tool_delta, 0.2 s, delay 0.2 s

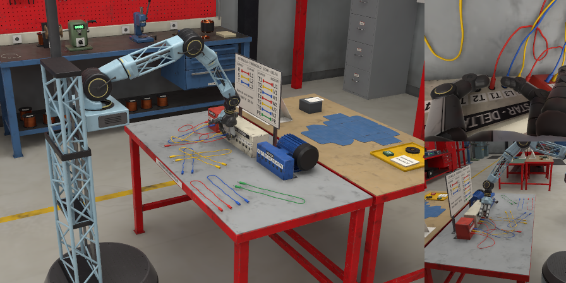R 79 1160 2953, -10 94 33, -54 -33 77, 21, tips 0 -23 158, 30 125 157, 0 21 160, -30 124 157. Camera 1222, 0 38 93, 100 0 0

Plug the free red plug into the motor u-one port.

R553536474514500537499t500500500i500500500m500499500r500500500
